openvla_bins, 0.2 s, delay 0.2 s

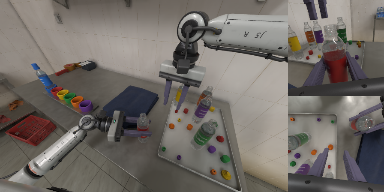R 117 33 399, -1 76 65, -86 -33 38, 43. L 20 146 443, 98 12 12, 2 64 -77, 51. Base. Head 14 40. Camera 506, 0 -76 -64

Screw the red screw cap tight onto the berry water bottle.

169 136 134 128 160 157 86 128 128 128 128 128 128 99 128 128 128 128 128
